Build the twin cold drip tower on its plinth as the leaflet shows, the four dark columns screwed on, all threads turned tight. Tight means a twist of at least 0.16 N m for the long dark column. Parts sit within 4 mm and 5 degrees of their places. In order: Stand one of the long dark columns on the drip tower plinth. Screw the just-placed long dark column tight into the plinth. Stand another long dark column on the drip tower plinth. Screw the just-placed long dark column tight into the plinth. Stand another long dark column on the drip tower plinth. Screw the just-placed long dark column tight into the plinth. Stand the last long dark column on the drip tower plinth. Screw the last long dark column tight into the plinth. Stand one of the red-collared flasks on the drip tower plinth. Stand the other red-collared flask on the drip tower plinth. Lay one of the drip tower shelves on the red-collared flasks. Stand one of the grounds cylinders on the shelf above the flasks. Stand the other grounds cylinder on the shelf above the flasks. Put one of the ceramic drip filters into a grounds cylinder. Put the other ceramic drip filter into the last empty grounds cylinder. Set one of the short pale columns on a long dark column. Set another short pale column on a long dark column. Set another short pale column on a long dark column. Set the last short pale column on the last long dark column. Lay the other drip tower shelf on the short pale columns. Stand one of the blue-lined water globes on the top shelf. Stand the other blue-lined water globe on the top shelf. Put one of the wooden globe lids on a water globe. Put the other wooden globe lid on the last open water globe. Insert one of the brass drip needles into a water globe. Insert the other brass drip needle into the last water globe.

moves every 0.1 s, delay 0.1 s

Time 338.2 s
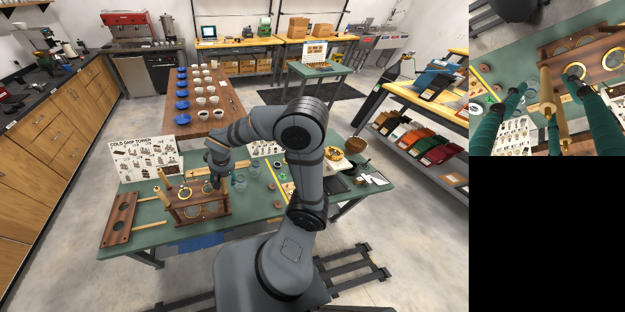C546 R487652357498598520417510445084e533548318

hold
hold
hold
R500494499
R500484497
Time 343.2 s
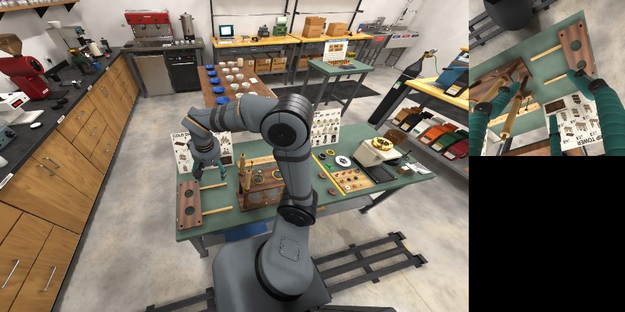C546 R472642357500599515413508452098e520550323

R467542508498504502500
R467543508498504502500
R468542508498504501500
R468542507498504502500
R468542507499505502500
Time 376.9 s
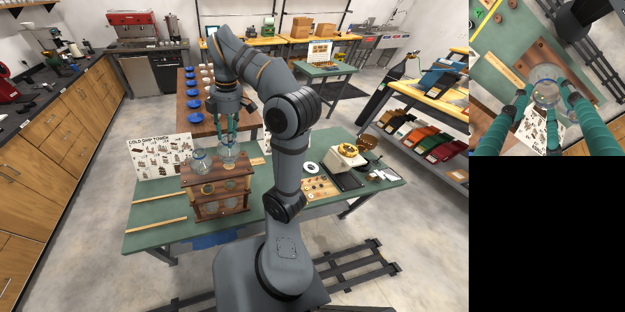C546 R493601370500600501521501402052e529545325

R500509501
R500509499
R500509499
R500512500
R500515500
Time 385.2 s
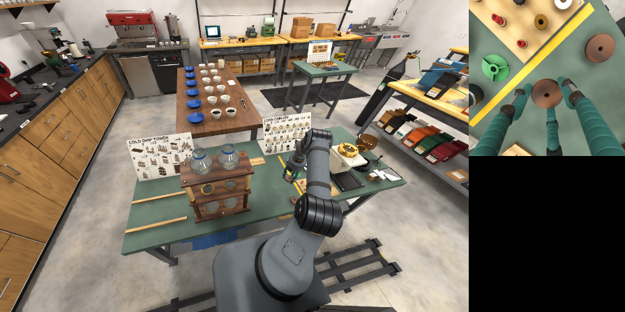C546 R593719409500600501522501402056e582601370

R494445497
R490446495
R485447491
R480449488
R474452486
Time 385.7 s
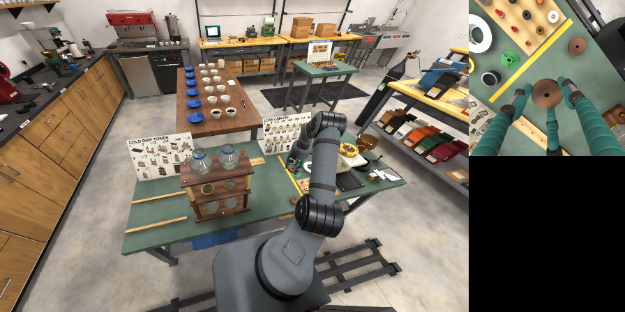C546 R588687406500600501522501402056e576573359

R470455485
R469456484
R469457483
R467458483
R466458483
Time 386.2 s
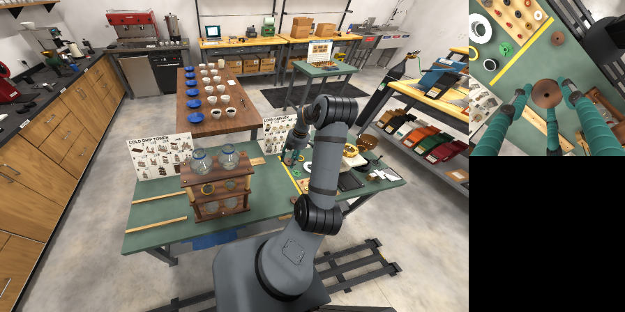C546 R574664398500600501522501402056e567559347

R466458484e484483473
R465459484
R464460484
R462461485
R461462487
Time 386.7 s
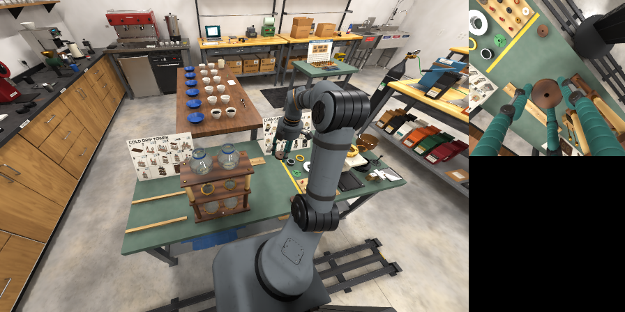C546 R553639388500600501522501402056e556547329

R460463487499500500500
R459464487
R458464487
R456466488
R455467488
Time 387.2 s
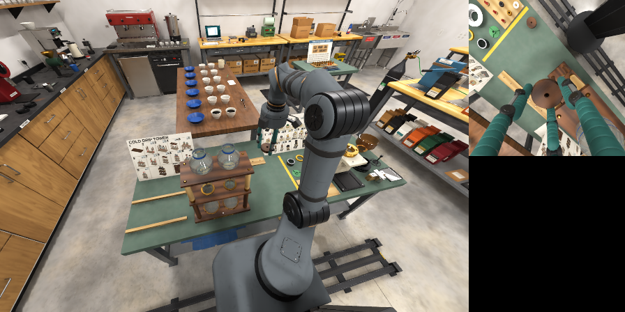C546 R532619380500600501522501402056e547544323

R455467488
R455467489
R455468489
R455469489
R455477489500500500500
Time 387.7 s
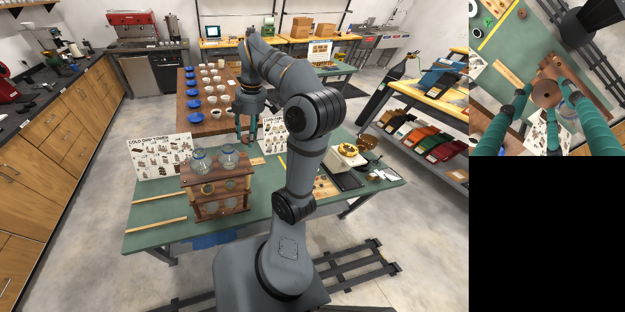C546 R508601374500600501522501402056e535544325

R458487490
R473503493
R488515497
R498513500
hold
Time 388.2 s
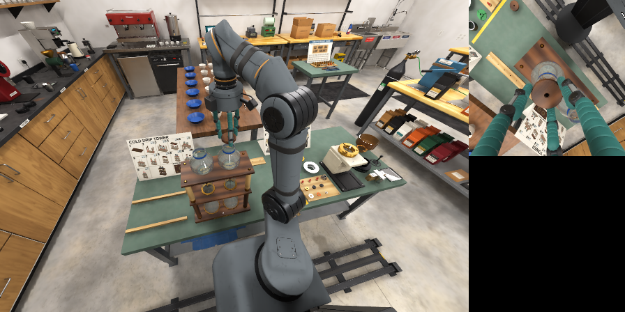C546 R493600370501600501522500402056e528545326

hold
hold
hold
hold
R499507500
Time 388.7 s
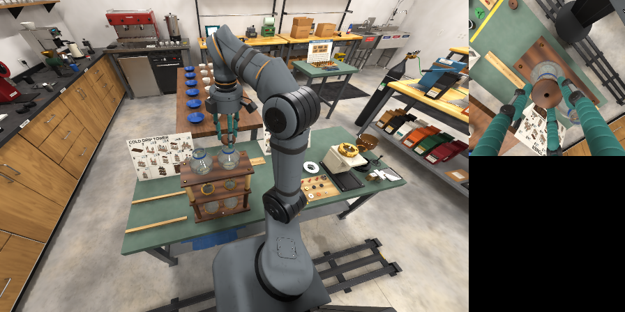C546 R493600370500600501522501402056e529545326

R498514500
R498514500
R500511500500500501500
R501509499
R501508499
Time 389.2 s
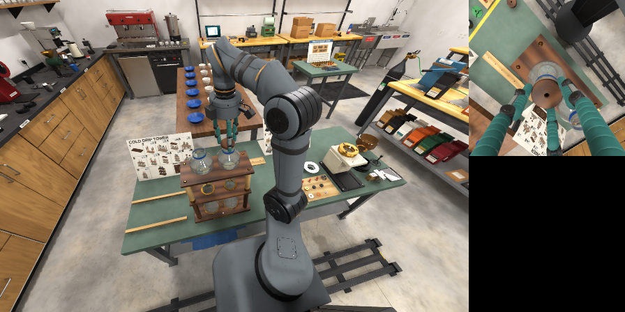C546 R493607370500600501522501402056e530545325

R500505500
hold
hold
R500502500500500500528
hold
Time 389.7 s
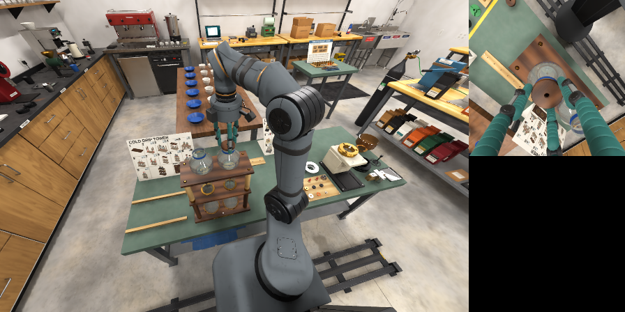C546 R493608370500600501522501402056e530544324

hold
hold
hold
hold
hold
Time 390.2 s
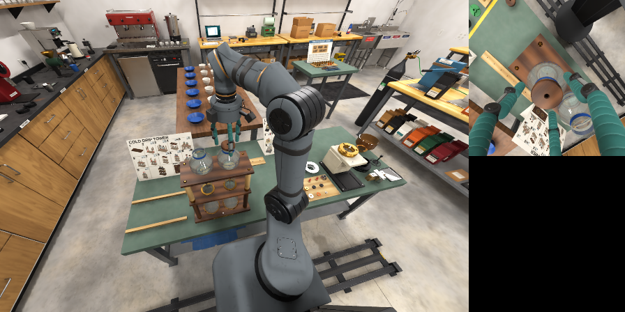C546 R493608370500600501522501402084e530544324

hold
R500496500
R500488500
R500481500
R500476500
R500480500
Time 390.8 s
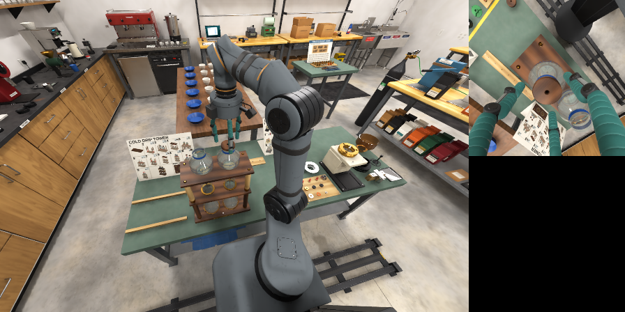C546 R493602370499600501522501402084e529545325

R500491500499500499500
hold
hold
hold
B500505500
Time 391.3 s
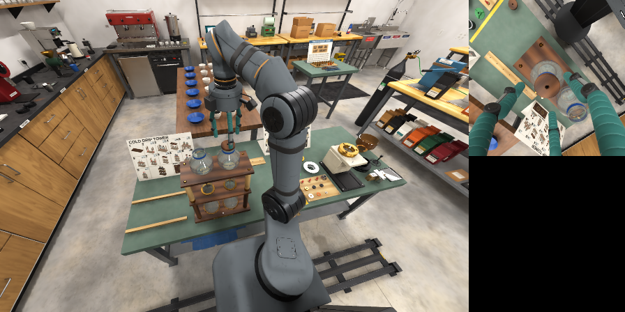C546 R493598370500600500522500402084e527545326

B500516500
R498500500 B500532500
B500545500
B500551500
B500549499
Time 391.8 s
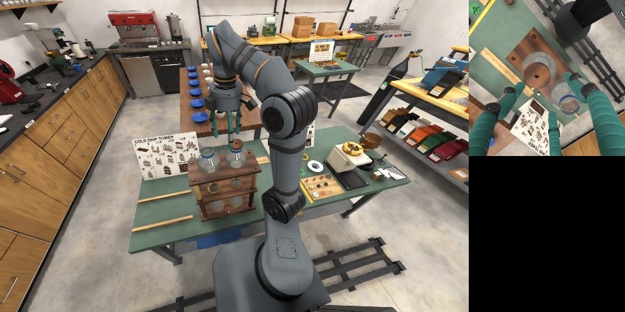C546 R493598370500600500522500402084e524545326

B500540499
B500526500
hold
hold
hold
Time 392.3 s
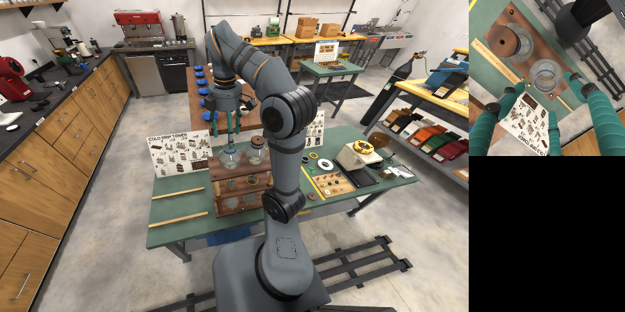C546 R493598370501600500522500402084e529545327

hold
hold
hold
hold
hold
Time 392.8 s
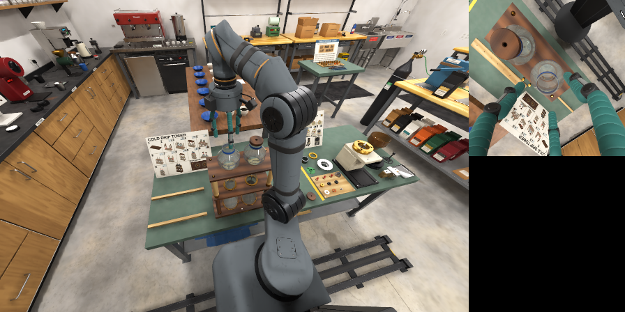C546 R493598370500600500522500402084e528545326

hold
hold
R504490501
R511482504
R525489509
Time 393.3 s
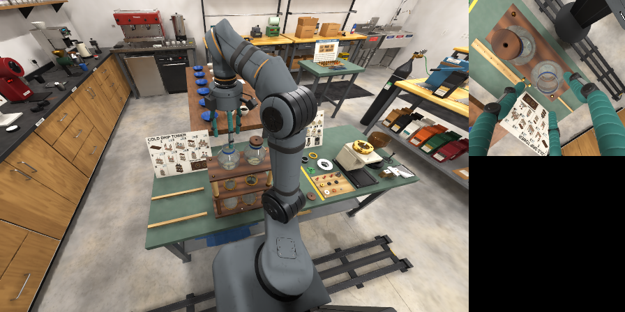C546 R494597370500600500522500402084e527545327

R539501515
R548507518
R550509518
R549509518
R548510518
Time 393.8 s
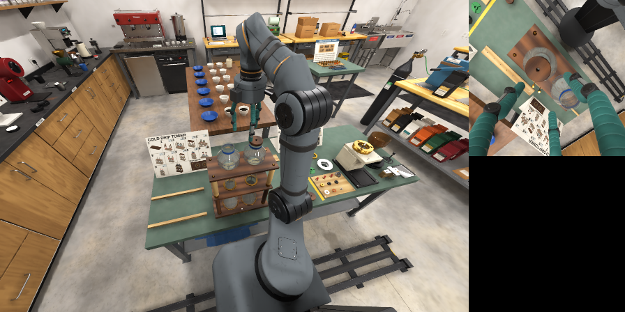C546 R517597379500600500522500402084e539545328

R548512517
R549515516
R548518513
R547521511
R545524509
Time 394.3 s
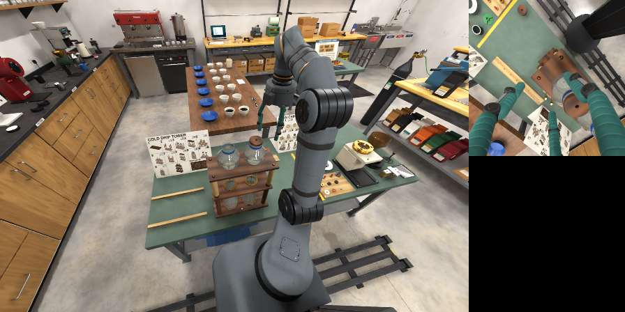C546 R544605388500600500522500402084e551547331

R543528506
R542532503
R540534501
R538536498
R535538497
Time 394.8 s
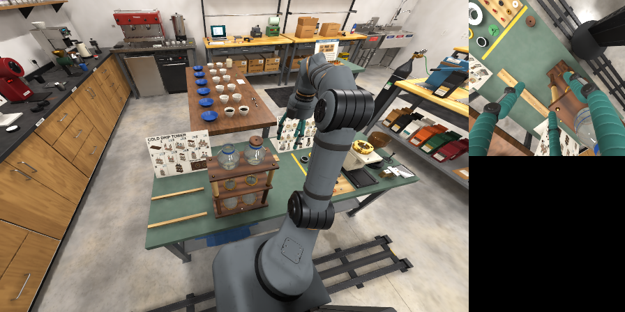C546 R565621390500600500522500402084e560548331

R533539495
R533540495
R533541495
R533540495
R533539494
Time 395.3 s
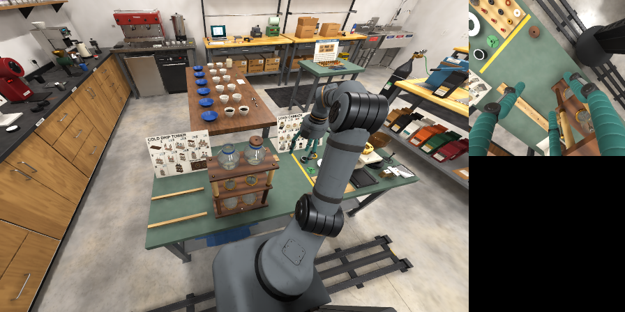C546 R586645388500600500522500402084e572552334

R533540494
R533540495
R533540495
R532540495e527522510
R532541495
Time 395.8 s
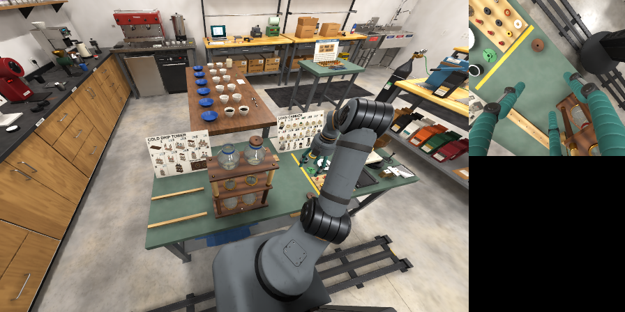C546 R604667384500600500522500402084e586561340

R530543495
R528544497
R524546498
R521548498
R517550498
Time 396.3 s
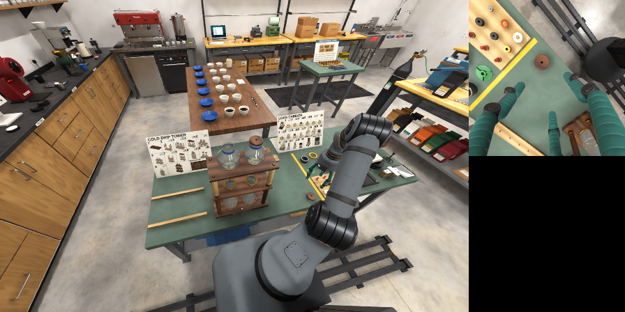C546 R619692382500600500522500402084e600578347

R513550499
R509549500
R505545500
R502535501
R500525501
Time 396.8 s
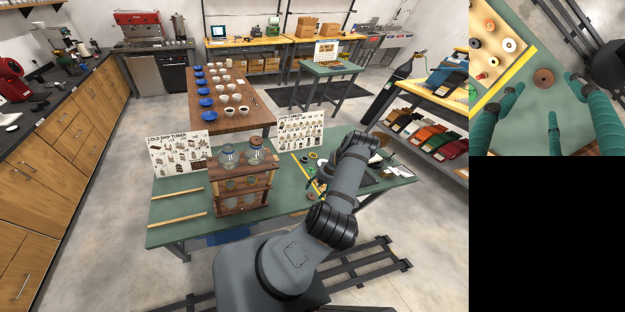C546 R625718381500600500521500402084e607597352

R499513501
hold
R500499501500500500500
hold
R500500500
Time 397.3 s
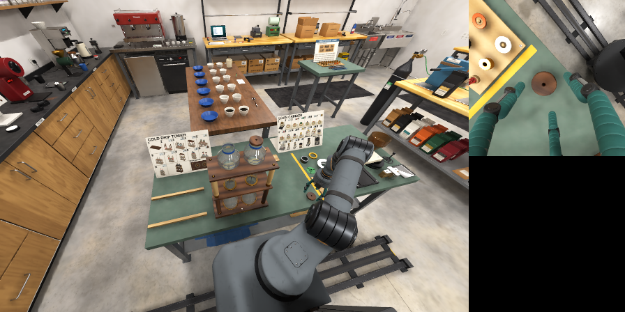C546 R625723381500600500521500402084e607600353

hold
hold
R501512502
R503523503
R502526503
R501522502
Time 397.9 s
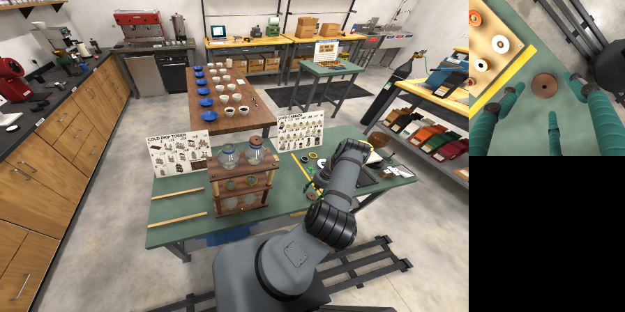C546 R626729382500600500521500402084e608608355

R500513500
hold
hold
hold
R500500500500500500463
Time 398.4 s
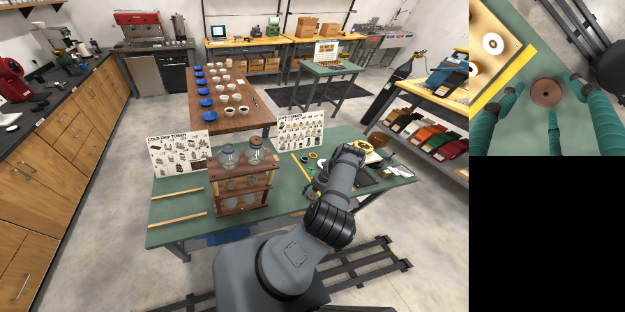C546 R626734382500600500522500402084e608611355

hold
hold
hold
hold
hold
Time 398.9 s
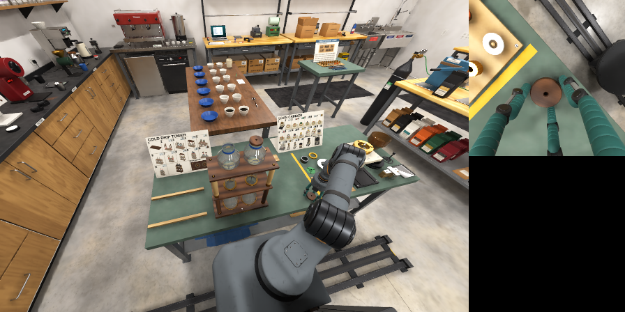C546 R626734382500600500522500402057e608611355

hold
hold
hold
hold
R500489500
R500477500
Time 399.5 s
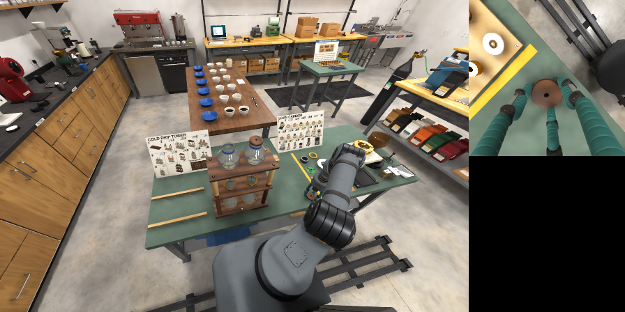C546 R626732382500600500522500402056e608609355

R500464500
R500456499
R499450499
R498447499
R494447497
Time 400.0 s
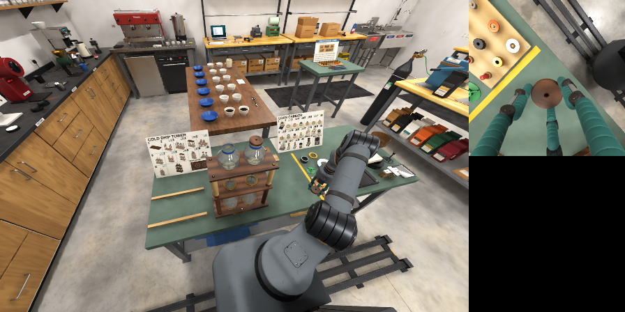C546 R626708382501600501521501402056e605588350

R488448494
R482450491
R476453488
R471458485e477465477
R466460484e475467475
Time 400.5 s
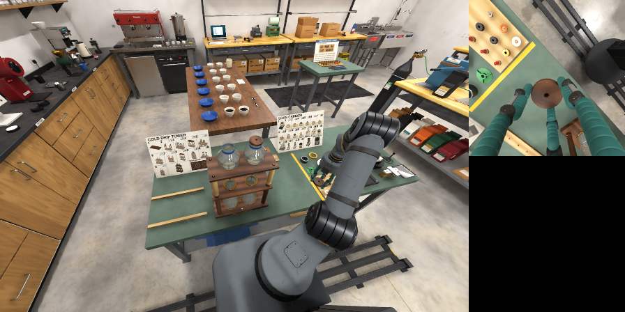C546 R615681377501600501521501402056e594565339

R465462483e474469474
R464463483
R463464483
R463463482
R464463482
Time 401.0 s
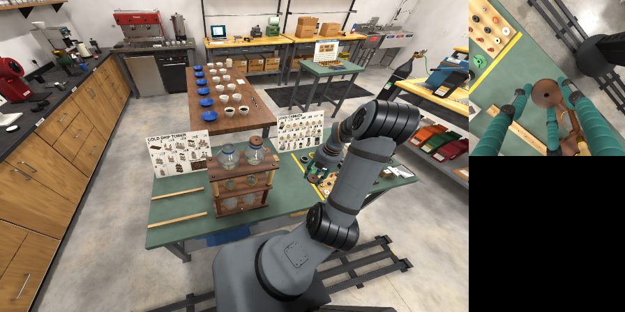C546 R595660367501600501521501402056e578550323

R464463483
R464463483
R464464483
R463464484
R463464484
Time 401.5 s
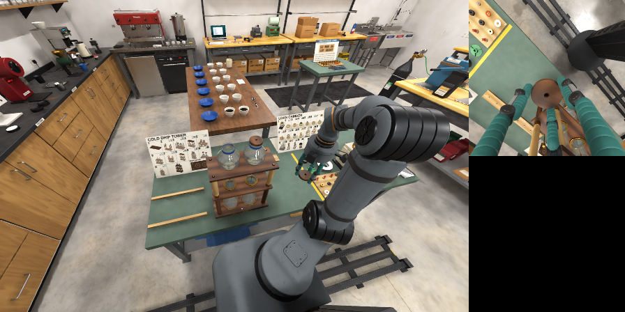C546 R576640358501600501521501402056e566543303

R462464487
R460464490
R458465494e500501491
R457467497e506500500
R456468500e505499510
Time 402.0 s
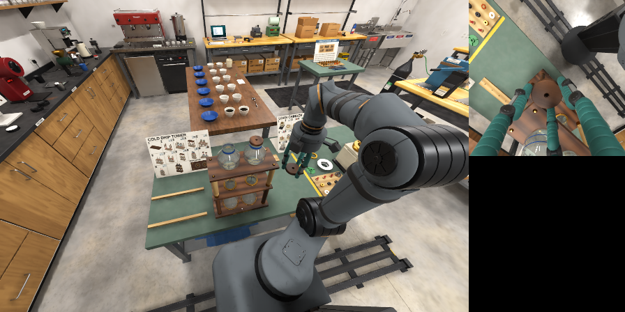C546 R554620352501600501521501402056e564543294

R455469503e500498517
R453471507
R452473511
R452475514
R452476516500500500500
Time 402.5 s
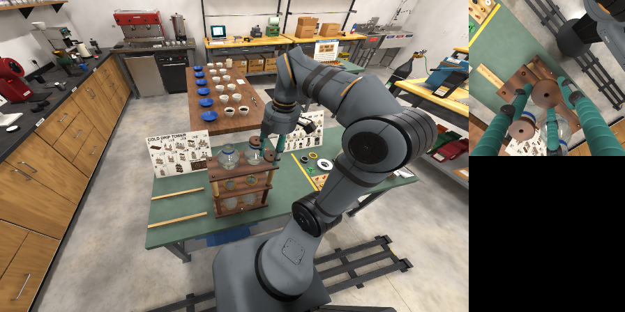C546 R529605356500600500522500402056e558543306

R453478518
R452478519
R452478520
R452481519
R456495517
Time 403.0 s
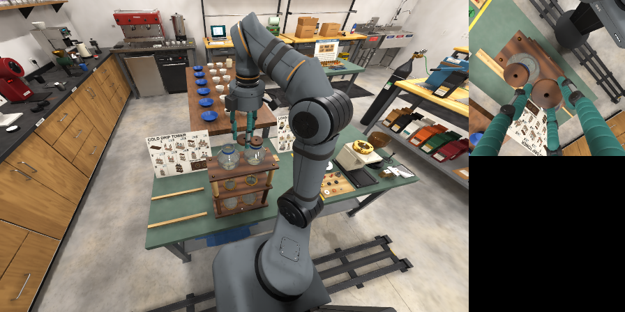C546 R504593366500600500521500402056e536545324

R463510515
R478518510
R491520504
R498512501
hold
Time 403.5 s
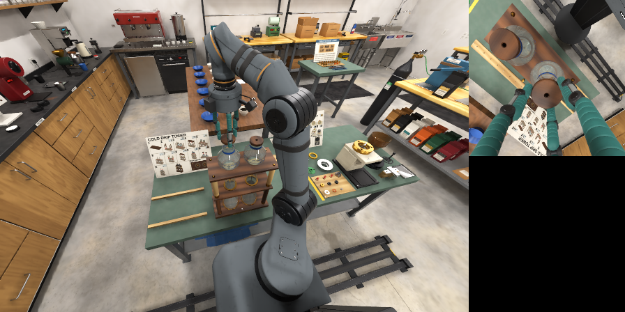C546 R493600370501600500522500402056e530547329

hold
R499501501
hold
R501502500
R501507499
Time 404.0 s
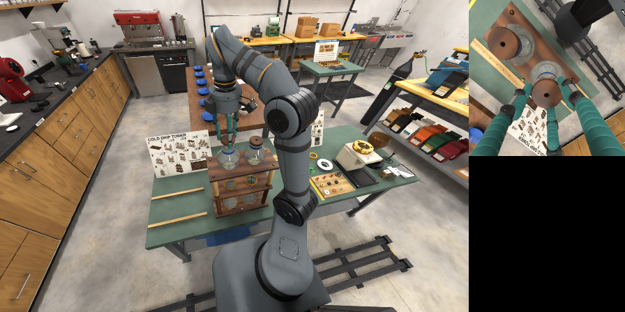C546 R493601370500600500521500402056e530547329

R500513499
R500514499
R500511500
R500509500
R500509500
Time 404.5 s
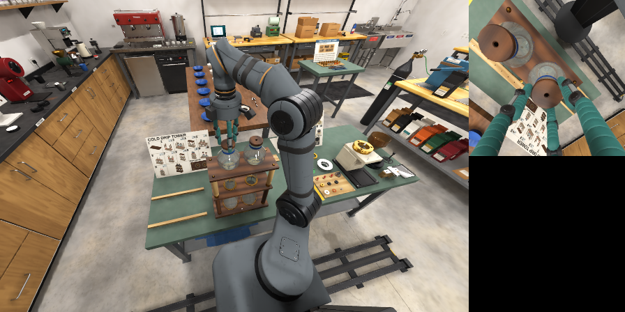C546 R493607370501600500521500402056e532547328

R500506500
hold
hold
R500502500500500500526
hold
hold
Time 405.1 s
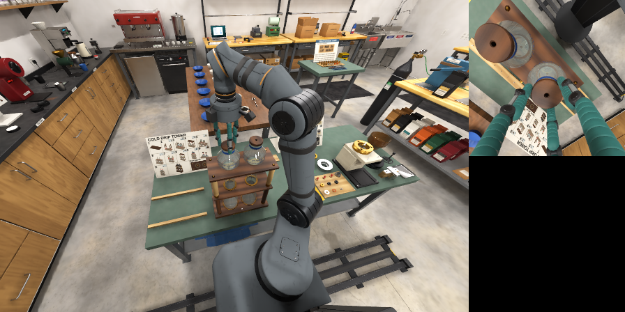C546 R493608370501600500522500402057e533547328

hold
hold
hold
R500498500
R500491500
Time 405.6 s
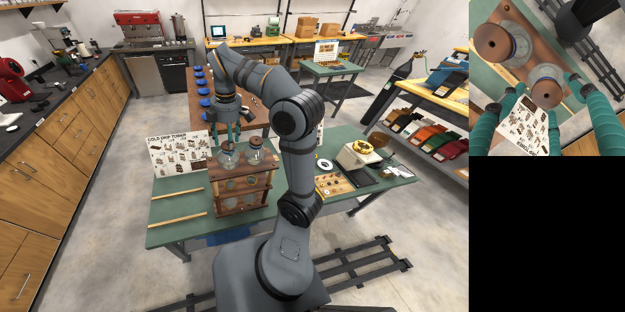C546 R493609370501600500522500402082e533547328

R500484500
R500487500
hold
hold
hold
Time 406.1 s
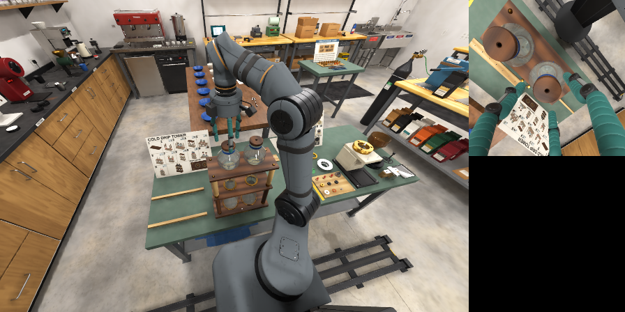C546 R493604370500600500522500402082e532547328

hold
hold
R500496500e500498501
R500489500e500490501
R500482500e500482501
R499476500e499479501
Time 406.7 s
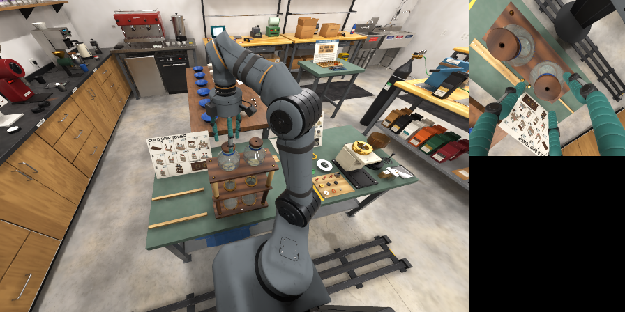C546 R493603369500600500522500402082e532547328

R500473500e499478501
R500476500e499478500
R500478500e500479500
R500479500e500479500
R500480500e500479500
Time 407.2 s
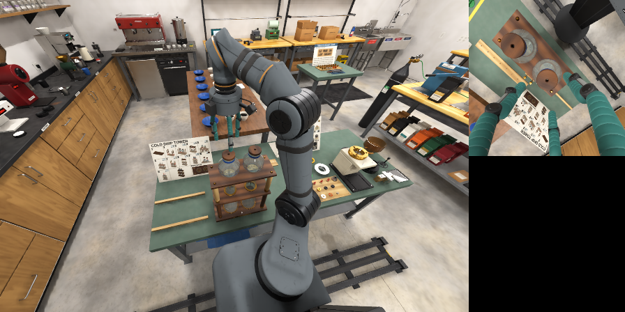C546 R493602370500600500522500402082e531547329

R500480500e500479500
R500482500e501479499
R500488500e502482499
hold
hold
